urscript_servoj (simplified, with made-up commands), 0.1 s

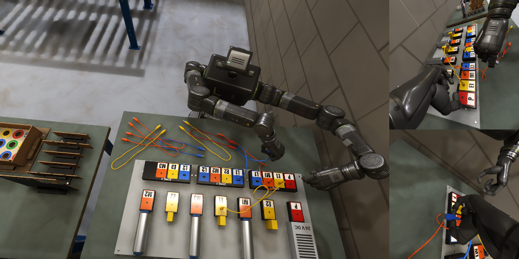R joints 135 -16 -85 61 107 -61 -5, 480 286 934, 14 1 -99, 12 99 2, 2, tips 17 34 107, 24 57 109, 7 45 62, -10 42 56, -22 42 51. L joints 151 61 -111 56 134 -98 -37, 540 442 984, -19 -18 -97, -70 71 0, 12, tips 18 -28 106, 17 -66 108, 6 -43 74, -10 -40 66, -21 -39 59. Torso joints 86. Base. Camera 905 -11 1742, -47 -8 -88, -32 95 8
right: servoj([2.3503, -0.2796, -1.4773, 1.0655, 1.8755, -1.0621, -0.0857])
right: rq_move(249)
right: set_thumb([0.017, 0.034, 0.107])
right: set_index([0.024, 0.057, 0.109])
right: set_middle([0.007, 0.045, 0.062])
right: set_ring([-0.010, 0.042, 0.056])
right: set_little([-0.022, 0.042, 0.051])
left: servoj([2.6338, 1.0700, -1.9330, 0.9726, 2.3425, -1.7058, -0.6498])
left: rq_move(223)
left: set_thumb([0.018, -0.028, 0.106])
left: set_index([0.017, -0.066, 0.108])
left: set_middle([0.006, -0.043, 0.074])
left: set_ring([-0.010, -0.040, 0.066])
left: set_little([-0.021, -0.039, 0.059])
set_torso([0.086])
set_base([0.000, 0.000, 0.0000])

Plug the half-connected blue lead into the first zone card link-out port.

right: servoj([2.3793, -0.2533, -1.4954, 1.1145, 1.7906, -1.0174, -0.1462])
right: rq_move(255)
right: set_thumb([0.019, 0.047, 0.100])
right: set_index([0.021, 0.044, 0.101])
right: set_middle([0.007, 0.044, 0.063])
right: set_ring([-0.011, 0.043, 0.056])
right: set_little([-0.021, 0.041, 0.052])
left: servoj([2.6352, 1.0697, -1.9325, 0.9724, 2.3421, -1.7064, -0.6493])
left: set_index([0.018, -0.066, 0.108])
left: set_middle([0.006, -0.043, 0.075])
left: set_ring([-0.010, -0.040, 0.065])
